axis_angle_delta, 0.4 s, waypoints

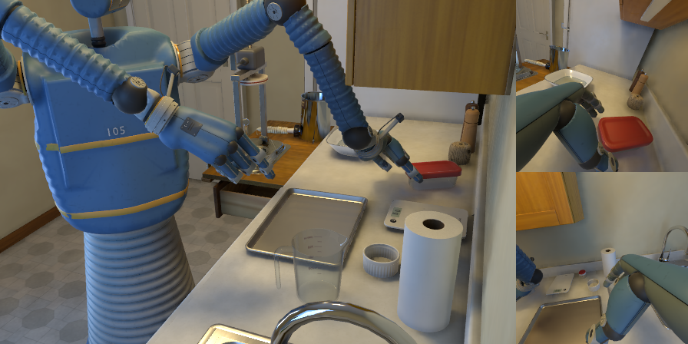R 593 263 1180, -24 56 -79, 90 44 4, 80, tips 27 2 198, 26 147 200, 11 71 120, -18 64 107. L 421 885 982, 20 67 -71, 96 -29 0, 119, tips 27 -2 198, 41 -147 199, 11 -147 200, -19 -65 107. Camera 1627 -82 1653, -86 31 -41, 36 93 -5

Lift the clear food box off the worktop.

right position: 0.0 0.0 0.0; rotation: -0.18 0.52 0.84 0.1; gripper: 8.0; index: 0.0 0.0 0.0; middle: 0.0 0.0 0.0; ring: 0.0 0.1 0.0
left position: 1.1 3.4 -4.0; rotation: -0.05 -0.51 -0.86 0.3; gripper: 8.7; thumb: 0.0 -1.7 0.0; index: 0.0 1.8 0.0; middle: 0.0 1.5 0.0; ring: 0.0 0.0 0.1
